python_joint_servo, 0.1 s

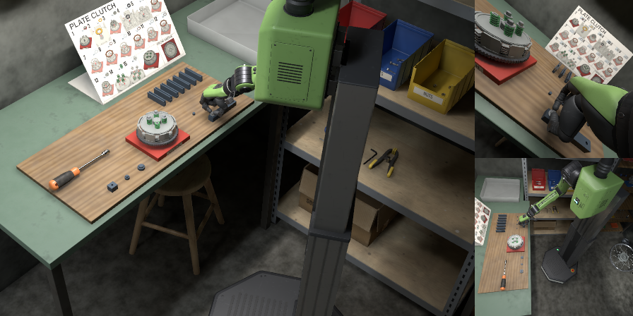R joints -27 31 98 -37 44, 333 -371 890, 4 -4 -100, 93 -36 5, 0, tips 17 35 106, 19 56 108, 7 45 63, -10 43 56. Torso joints 931. Base. Camera -66 1304 2317, 13 -71 -69, -98 -21 4
arm.servo_j([-0.472, 0.543, 1.711, -0.642, 0.768])
arm.gripper.move(0.000)
arm.move_thumb(0.017, 0.035, 0.106)
arm.move_index(0.019, 0.056, 0.108)
arm.move_middle(0.007, 0.045, 0.063)
arm.move_ring(-0.010, 0.043, 0.056)
torso.move(0.931)
base.move(0.000, 0.000, 0.000)

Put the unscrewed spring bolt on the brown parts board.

arm.servo_j([-0.471, 0.544, 1.708, -0.650, 0.841])
arm.move_thumb(0.018, 0.040, 0.104)
arm.move_index(0.020, 0.051, 0.105)
